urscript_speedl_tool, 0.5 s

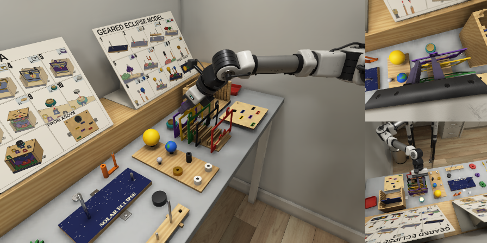R -8 389 673, -51 78 36, 58 1 81, 27. Base. Camera 1260, -2 55 83, 100 4 0

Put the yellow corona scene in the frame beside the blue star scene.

speedl(in_tool([0.023, -0.001, -0.024, 0.00, 0.00, 0.00]), a=5)
rq_move(255)
set_base([0.000, 0.000, 0.000])
